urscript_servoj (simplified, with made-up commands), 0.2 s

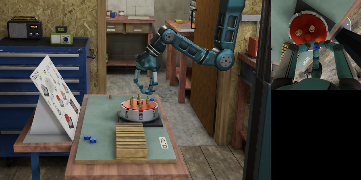R joints -15 -2 123 -7 -81 -170, 411 74 146, 0 0 -100, -100 -5 0, 17, tips 0 -16 152, 16 9 152, -15 9 152. Torso joints 839. Base. Camera 440 1655 597, 1 -96 -27, -100 -2 2
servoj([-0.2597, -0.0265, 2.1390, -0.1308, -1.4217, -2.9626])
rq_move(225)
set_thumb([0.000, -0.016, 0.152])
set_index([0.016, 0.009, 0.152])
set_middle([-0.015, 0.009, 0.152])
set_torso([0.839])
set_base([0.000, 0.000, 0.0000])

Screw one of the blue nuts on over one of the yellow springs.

servoj([-0.2607, -0.0290, 2.1251, -0.1322, -1.4052, -2.9594])
rq_move(250)
set_thumb([0.000, -0.006, 0.147])
set_index([0.003, 0.002, 0.145])
set_middle([-0.002, 0.002, 0.145])
set_base([0.000, 0.000, -0.0001])
